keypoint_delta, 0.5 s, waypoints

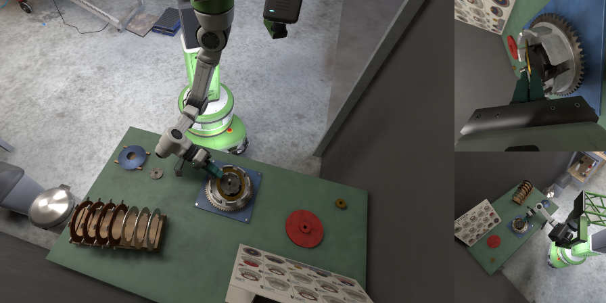R -27 872 413, 77 50 -41, -44 87 23, 8. Base. Camera 970, 1 86 51, 100 -1 0

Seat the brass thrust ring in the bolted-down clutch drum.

R489505506504492498497506501 B500500500
